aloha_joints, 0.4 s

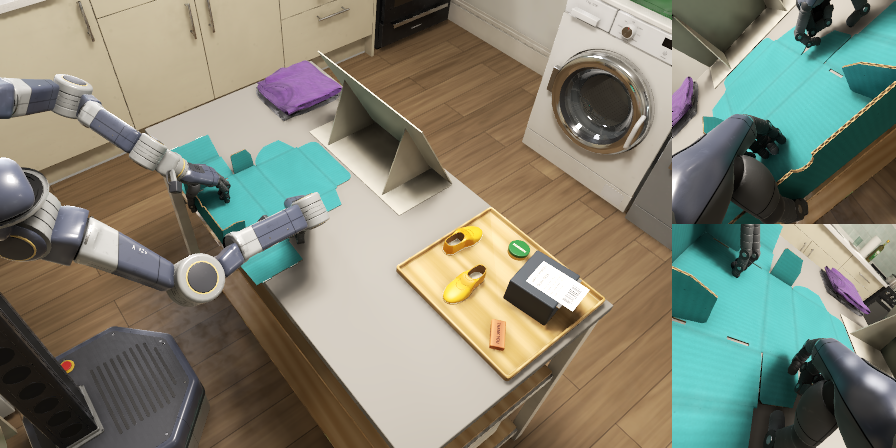R joints 31 57 -66 41 91 -65 -77, 604 -180 6, 2 6 -100, 35 94 7, 30, tips 17 16 107, 16 78 108, 6 44 74, -10 40 66, -22 39 60. L joints 28 54 -101 95 21 -70 71, 463 20 19, -5 0 -100, -99 15 4, 69, tips 15 -5 124, 20 -94 126, 4 -85 125, -12 -87 122, -28 -88 109. Torso joints 601. Base. Camera 142 -994 1111, 38 53 -76, 81 -59 0
[0.494, 0.944, -1.759, 1.658, 0.365, -1.220, 1.238, 0.72, 0.015, -0.005, 0.124, 0.020, -0.094, 0.126, 0.004, -0.085, 0.125, -0.012, -0.087, 0.122, -0.028, -0.088, 0.109, 0.543, 0.989, -1.146, 0.713, 1.593, -1.127, -1.337, 0.31, 0.017, 0.016, 0.107, 0.016, 0.078, 0.108, 0.006, 0.044, 0.074, -0.010, 0.040, 0.066, -0.022, 0.039, 0.060, 0.601, 0.000, 0.000, 0.000]

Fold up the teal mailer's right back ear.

[0.472, 0.943, -1.751, 1.605, 0.428, -1.217, 1.204, 0.74, 0.015, -0.004, 0.124, 0.021, -0.094, 0.126, 0.004, -0.086, 0.126, -0.012, -0.086, 0.122, -0.028, -0.088, 0.109, 0.502, 0.977, -1.135, 0.674, 1.590, -1.100, -1.350, 0.31, 0.016, 0.016, 0.107, 0.016, 0.078, 0.108, 0.006, 0.044, 0.074, -0.010, 0.040, 0.066, -0.022, 0.039, 0.060, 0.600, 0.000, 0.000, 0.000]
